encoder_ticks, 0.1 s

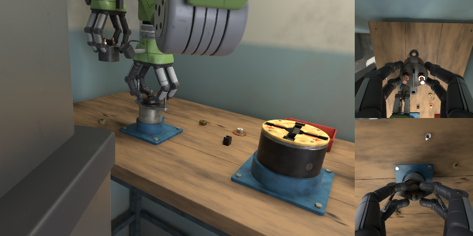R joints -19 -7 36 77 129 135 89, 458 -68 86, 0 0 -100, 50 87 0, 19, tips 18 -17 131, 18 19 131, -18 19 131, -18 -17 131. L joints -13 27 22 66 65 -154 -131, 587 80 191, 0 1 -100, 87 -49 0, 43, tips 18 29 146, 18 -30 146, -18 -29 146, -18 29 146. Torso joints 775. Camera -175 -173 274, 94 6 -34, 9 -99 7
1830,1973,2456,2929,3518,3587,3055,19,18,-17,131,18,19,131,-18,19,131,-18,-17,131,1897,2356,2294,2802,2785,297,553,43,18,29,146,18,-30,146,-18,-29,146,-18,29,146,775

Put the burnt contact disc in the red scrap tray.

1830,1972,2456,2930,3519,3586,3056,4,18,-14,128,18,9,127,-18,9,127,-18,-7,128,1897,2356,2295,2802,2786,296,554,28,18,22,144,19,-19,144,-17,-19,144,-17,18,143,775
